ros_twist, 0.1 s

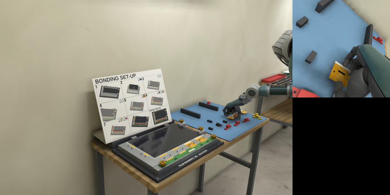R 100 -537 6, 0 1 -100, 63 -77 0, 21, tips 17 21 106, 17 72 108, 6 43 70, -10 40 62, -22 39 56. Base. Camera 693 796 565, -5 -95 -30, -100 5 1

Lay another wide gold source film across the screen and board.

twist: {linear: {x: 0.000, y: 0.000, z: 0.000}, angular: {x: 0.00, y: 0.00, z: 0.00}}
gripper: {position: 0.019}
thumb: {thumb_x: 0.000, thumb_y: 0.000, thumb_z: 0.000}
index: {index_x: 0.000, index_y: 0.000, index_z: 0.000}
middle: {middle_x: 0.000, middle_y: 0.000, middle_z: 0.000}
ring: {ring_x: -0.009, ring_y: 0.009, ring_z: -0.012}
little: {little_x: 0.000, little_y: 0.000, little_z: 0.000}
cmd_vel: {linear: {x: 0.000, y: 0.000}, angular: {z: 0.00}}
